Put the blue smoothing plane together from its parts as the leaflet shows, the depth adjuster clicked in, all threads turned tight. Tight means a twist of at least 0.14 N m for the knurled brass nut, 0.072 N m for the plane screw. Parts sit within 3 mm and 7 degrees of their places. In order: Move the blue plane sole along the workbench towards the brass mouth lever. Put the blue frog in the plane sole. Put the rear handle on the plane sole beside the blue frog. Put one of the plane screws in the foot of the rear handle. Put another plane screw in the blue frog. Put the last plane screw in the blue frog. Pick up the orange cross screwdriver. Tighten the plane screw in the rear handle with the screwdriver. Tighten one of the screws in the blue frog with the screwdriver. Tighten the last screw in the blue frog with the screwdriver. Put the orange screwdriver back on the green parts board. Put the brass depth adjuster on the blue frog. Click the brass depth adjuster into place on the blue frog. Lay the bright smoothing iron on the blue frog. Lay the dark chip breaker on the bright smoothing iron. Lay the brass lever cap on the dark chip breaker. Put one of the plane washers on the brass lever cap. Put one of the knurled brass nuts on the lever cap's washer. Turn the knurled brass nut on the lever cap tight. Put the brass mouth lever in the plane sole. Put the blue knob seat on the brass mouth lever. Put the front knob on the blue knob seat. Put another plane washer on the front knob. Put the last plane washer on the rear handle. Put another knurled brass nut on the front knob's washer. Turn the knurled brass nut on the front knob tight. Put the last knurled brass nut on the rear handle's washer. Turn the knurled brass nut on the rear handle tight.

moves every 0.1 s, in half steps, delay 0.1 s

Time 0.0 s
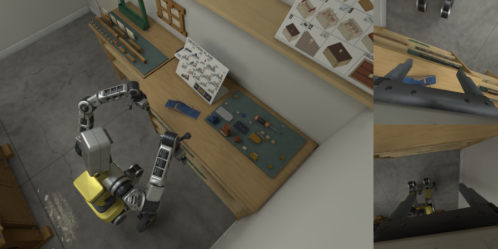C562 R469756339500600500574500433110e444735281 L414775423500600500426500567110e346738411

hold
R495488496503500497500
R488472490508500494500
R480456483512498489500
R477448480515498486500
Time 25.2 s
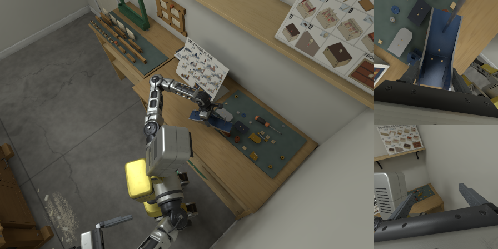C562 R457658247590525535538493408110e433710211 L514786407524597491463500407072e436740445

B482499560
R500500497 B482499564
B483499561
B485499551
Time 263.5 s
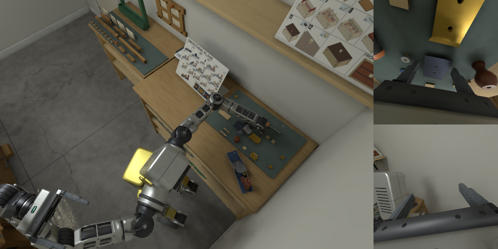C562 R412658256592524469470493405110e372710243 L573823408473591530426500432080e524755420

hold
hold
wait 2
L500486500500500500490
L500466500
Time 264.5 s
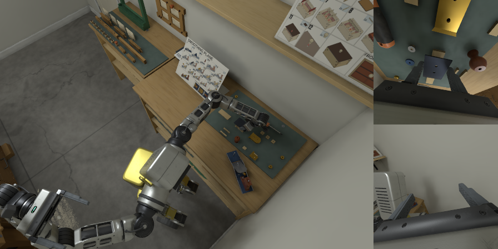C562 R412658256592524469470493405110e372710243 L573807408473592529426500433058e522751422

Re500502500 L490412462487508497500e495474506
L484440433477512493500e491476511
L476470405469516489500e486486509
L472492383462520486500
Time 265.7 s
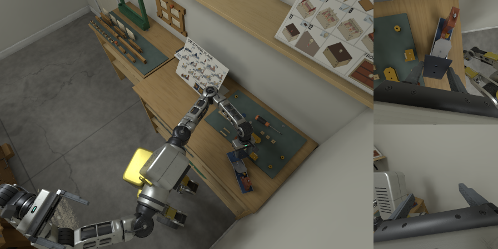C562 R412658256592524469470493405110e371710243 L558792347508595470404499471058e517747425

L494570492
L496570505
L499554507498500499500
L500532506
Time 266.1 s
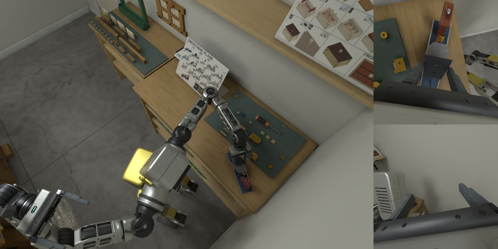C562 R412658256592524469470493405110e371710243 L557806345509593466404500473058e515749426

L500514503
L499504502
hold
hold
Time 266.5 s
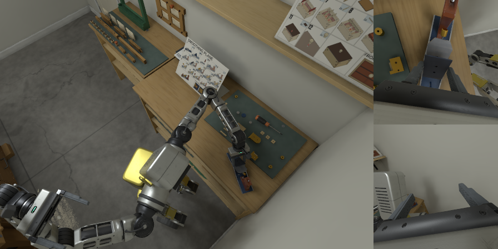C562 R412658256592524469470493405110e371710243 L557809345510593465404500473058e515749427

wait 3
L501500498
L501502496
L502506494
L501508493
hold
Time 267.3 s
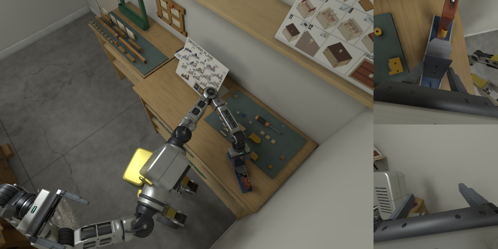C562 R412658256592524469470493405110e371710243 L557810345510593465404500473058e516750426

L501502496
L501502496
hold
hold
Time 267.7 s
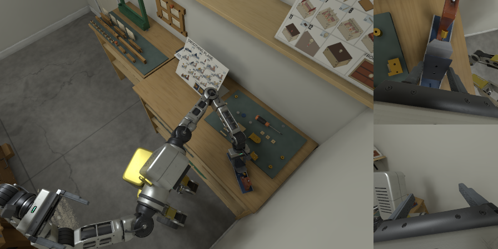C562 R412658256592524469470493405110e371710243 L557811344510593466404500473058e517750425

L500498500
L499496502
hold
L499496502
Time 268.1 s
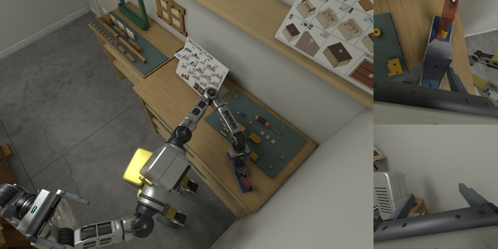C562 R412658256592524469470493405110e371710243 L557811344510593465404500473058e516750426

hold
L501498498
L503502497
L503504497
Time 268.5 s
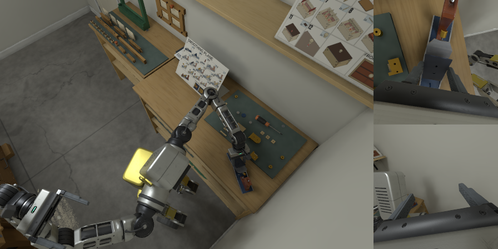C562 R412658256592524469470493405110e371710243 L557810344510593465404500473058e517750426

L500504497
hold
hold
hold
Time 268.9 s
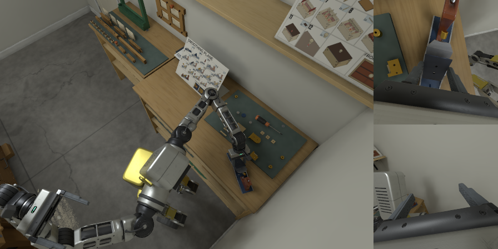C562 R412658256592524469470493405110e371710243 L557811344510593465404500473058e517750425

L500500500
L501502498
L502504494
L501506493
L501506496
L501504496
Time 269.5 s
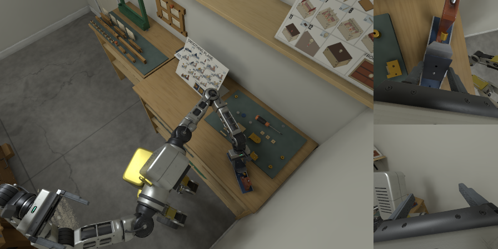C562 R412658256592524469470493405110e371710243 L557812343510593465404500473058e518751425

hold
hold
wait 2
L500502497
L501504496
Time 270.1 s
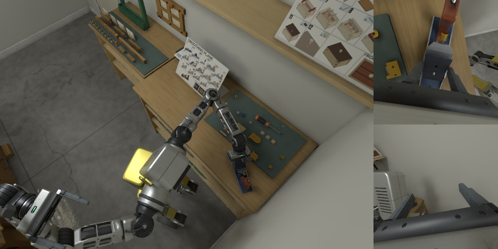C562 R412658256592524469470493405110e371710243 L557812342510593466404501473058e518751424

L501506493
L502508491
L504510490e510496495
L502506494e508496494
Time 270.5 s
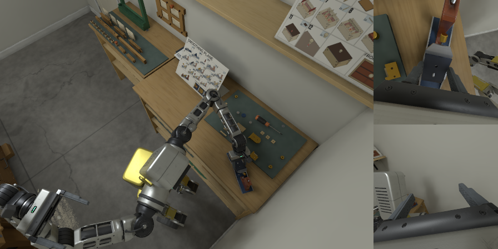C562 R412658256592524469470493405110e371710243 L558814341510593465404500473059e520751423

L501502496
hold
L500500500
hold
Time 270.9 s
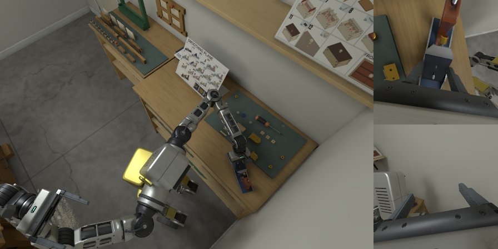C562 R412658256592524469470493405110e372710243 L558814340510593465404500473058e520751423

hold
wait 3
L500500500500500500510
L500500500500500500509
hold
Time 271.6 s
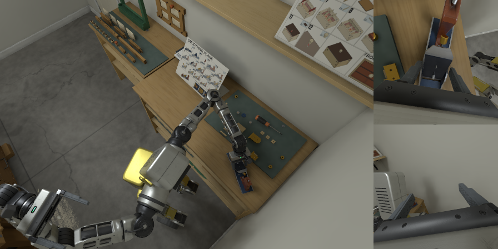C562 R412658256592524469470493405110e371710243 L558814340510593465404500473068e520751423

hold
hold
L498494506
L495486515
L505484528505496504500
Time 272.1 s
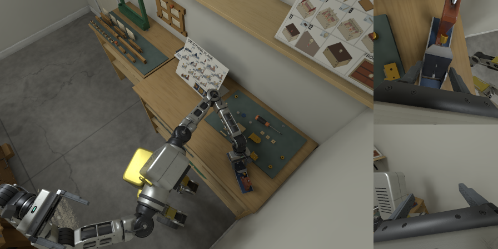C562 R412658256592524469470493405110e371710243 L557813342510593465404500473067e519751424

L520486544511490509500
L544490565517484514500
L566494586525478519500
L578498599533472523500
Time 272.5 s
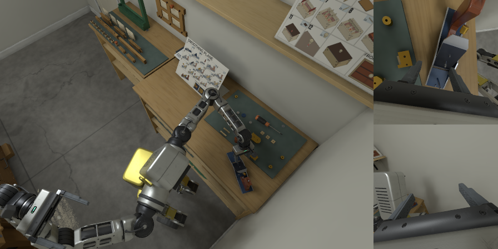C562 R412658256592524469470493405110e371710243 L566810356504597478408495462067e519750424

L583498606537468521500
L584496607540468518500
L581496605539468516500
L568498586532474512500e544496456
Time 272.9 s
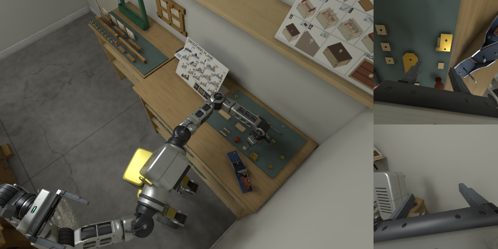C562 R412658256592524469470493405110e371710243 L584810379490599504420495440067e529752416

L550504565525482508500e537496461
L530510539517490504500
L512520516508496499500
L505518504
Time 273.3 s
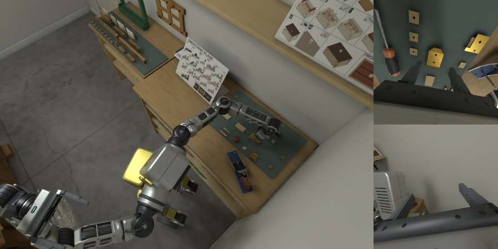C562 R412658256592524469470493405110e371710243 L591812388485598515426499432067e534752410

L502510501501500498500
hold
hold
hold
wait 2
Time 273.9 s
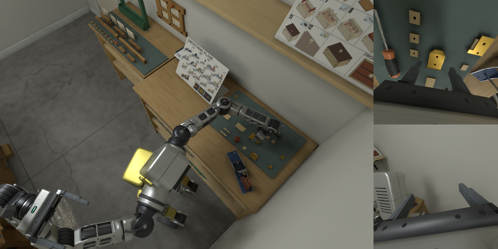C562 R412658256592524469470493405110e371710243 L591813388486598515426500432067e534752410

L500508500500500500497
L500518500
L500534500
L500544500
L501538498
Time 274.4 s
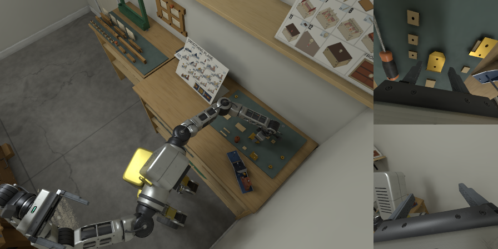C562 R412658256592524469470493405110e371710243 L591818388486598515426500432064e534754409

L501524498
L498510499
L500504500
hold
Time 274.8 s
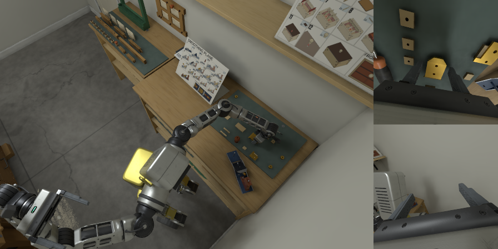C562 R412658256592524469470493405110e371710243 L591823388486598515426500432064e535755408

L500500500
L498500499500500500471
hold
L500500500
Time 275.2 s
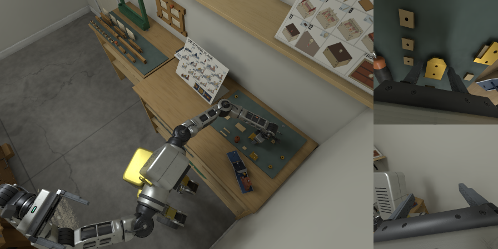C562 R412658256592524469470493405110e371710243 L591823388486598515426500432043e535755408

hold
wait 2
L500490500
L497480497
L489470485493504499500
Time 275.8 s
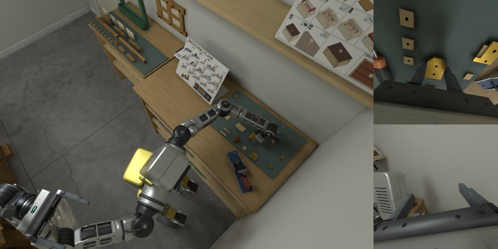C562 R412658256592524469470493405110e371710243 L591821388486598515426500432044e534755409

L477466469485508495500
L459458446474514491500
L442452426464520487500
L434448414458524485500
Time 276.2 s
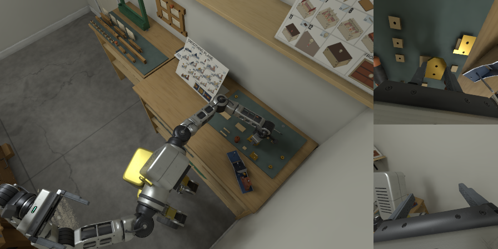C562 R412658256592524469470493405110e371710243 L583813377494600498420494441044e527752418

L430444407456526480500
L428442406457528479500
L428442409459526477500
L432448414460524476500
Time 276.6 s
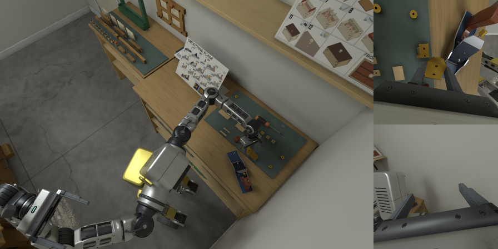C562 R412658256592524469470493405110e371710243 L568800357506595468408493460044e515748427

L439462423464520477500
L454496447473516482500
L470528471484510488500
L485552493492504493500
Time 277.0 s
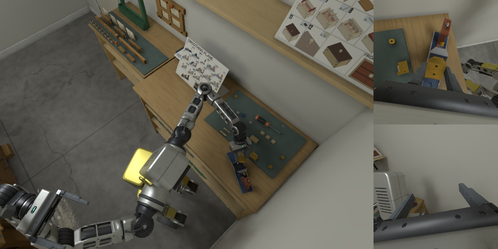C562 R412658256592524469470493405110e371710243 L557799345514585449404499472044e507745431

L493562505
L498550509
L499532507
hold
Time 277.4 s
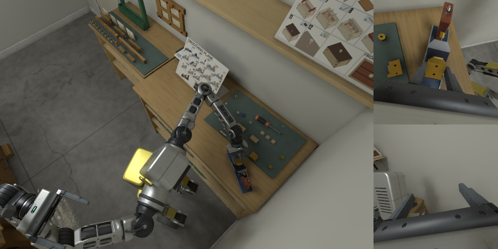C562 R412658256592524469470493405110e371710243 L556810346515584448404500473044e507746431

L500504500
hold
hold
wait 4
L500502497
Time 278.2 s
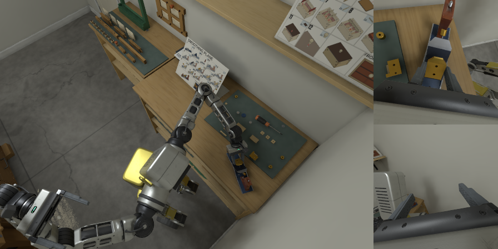C562 R412658256592524469470493405110e371710243 L556810346515584448404500473044e507746431

L501504496
L501506493
L502504494
L501502496
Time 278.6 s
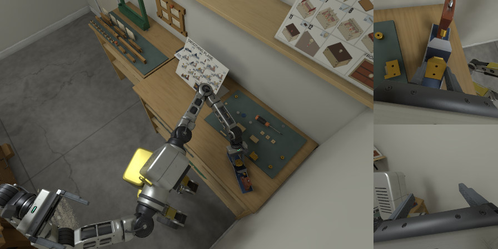C562 R412658256592524469470493405110e371710243 L557811345515584448404500473044e509747430

hold
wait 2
L501500498
L503502497
L501504496
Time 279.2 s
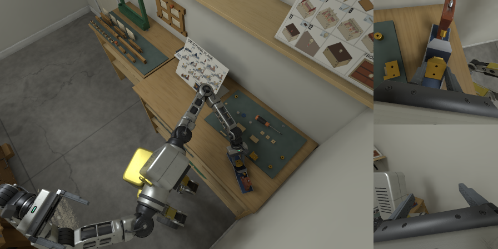C562 R412658256592524469470493405110e371710243 L557812344515584448404500473044e509747430

L500506494
L500506494
L501504496
hold
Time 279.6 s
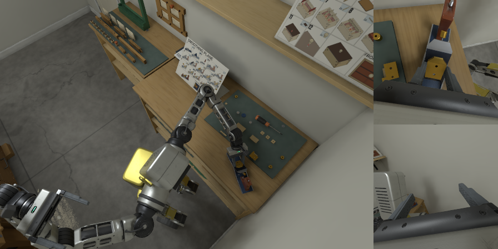C562 R412658256592524469470493405110e371710243 L557813343515584448404500472044e510748429

hold
L503502497
L504502498
hold
hold
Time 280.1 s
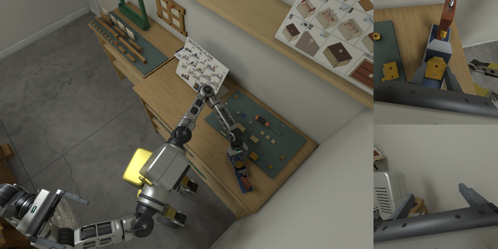C562 R412658256592524469470493405110e371710243 L557813343514585449404500473044e510748429

hold
L500502497
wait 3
L501504498
L500504500
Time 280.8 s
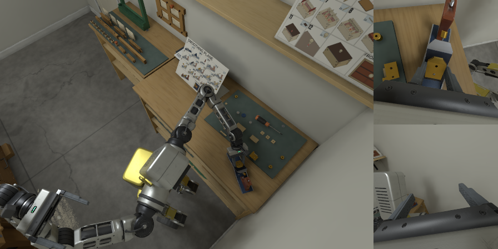C562 R412658256592524469470493405110e371710243 L557813343515585449404500472044e510748429

L498504499
hold
L497502497
hold
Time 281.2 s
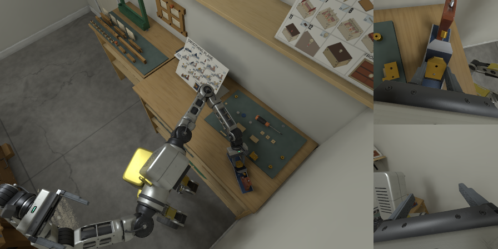C562 R412658256592524469470493405110e371710243 L557813343515584448404500472044e510748430

L498502496
hold
L501500496
hold
L503500497
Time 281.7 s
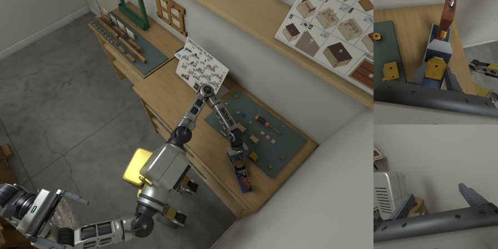C562 R412658256592524469470493405110e371710243 L557813343515585449404500472044e510748429

hold
L503502497
hold
L500502497
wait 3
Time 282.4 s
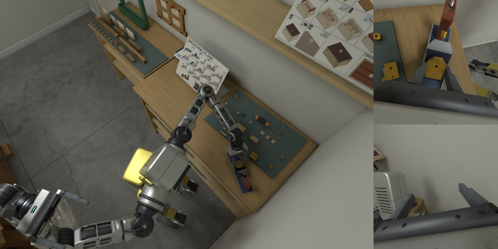C562 R412658256592524469470493405110e371710243 L557813343515585449404500472044e510748429

L501504498
hold
L500504500
hold
L498504499
L497504497
